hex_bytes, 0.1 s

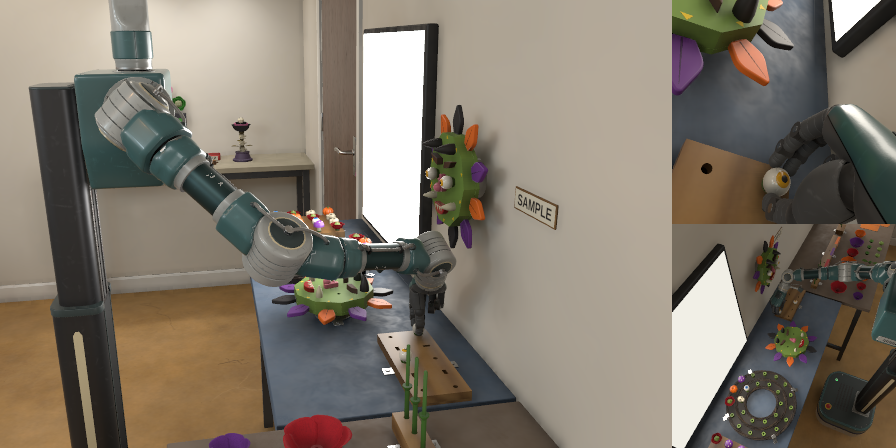R 172 585 1220, 0 100 0, 7 0 100, 22, tips 15 28 124, 24 65 126, 7 65 125, -9 40 66, -21 39 59. Base. Camera 626, 0 28 96, 100 1 0

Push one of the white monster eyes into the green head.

7FE7FC7F7800800800F748008347F27FC7DF7F87FF7E67F88008007F38068007F3800800800
